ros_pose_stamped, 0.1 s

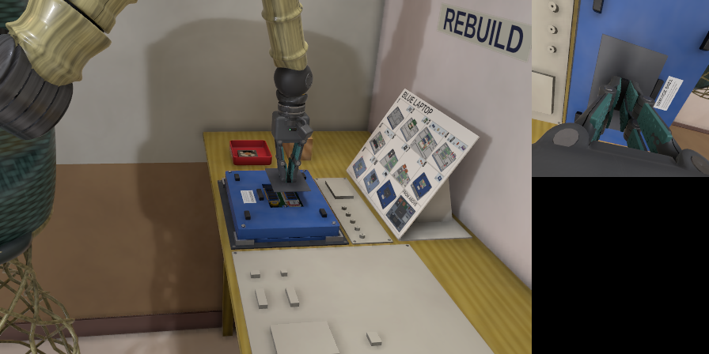R 666 -258 95, 0 -1 -100, -81 58 -1, 11. Camera -239 -1053 607, 66 63 -40, 71 -71 5
pose: {position: {x: 0.6658, y: -0.2577, z: 0.0949}, orientation: {x: 0.457, y: -0.889, z: 0.006, w: 0.004}}
gripper: {position: 0.0110}

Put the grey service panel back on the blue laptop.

pose: {position: {x: 0.6577, y: -0.2552, z: 0.0947}, orientation: {x: 0.461, y: -0.888, z: 0.006, w: 0.003}}
gripper: {position: 0.0000}
